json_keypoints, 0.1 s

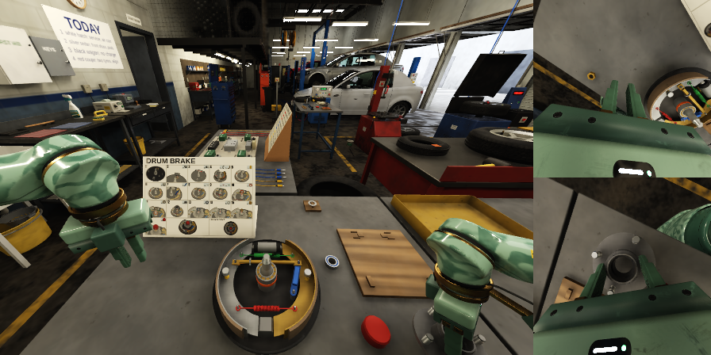R 298 -374 949, -28 -21 -94, -60 80 0, 57. L 388 272 1069, 1 0 -100, 46 -89 0, 16. Base. Head 0 31. Camera 158 -1 1395, 86 0 -51, 0 -100 0
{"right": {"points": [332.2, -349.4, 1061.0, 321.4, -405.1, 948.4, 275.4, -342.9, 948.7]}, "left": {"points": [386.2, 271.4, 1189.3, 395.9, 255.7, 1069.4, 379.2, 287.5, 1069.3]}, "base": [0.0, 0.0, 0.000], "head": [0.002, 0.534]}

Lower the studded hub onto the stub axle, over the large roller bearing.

{"right": {"points": [335.9, -330.2, 1082.3, 325.8, -384.2, 970.2, 281.5, -331.4, 970.0]}, "left": {"points": [385.7, 272.4, 1189.3, 395.4, 256.6, 1069.4, 378.7, 288.4, 1069.2]}, "base": [-0.1, 0.2, 0.000]}
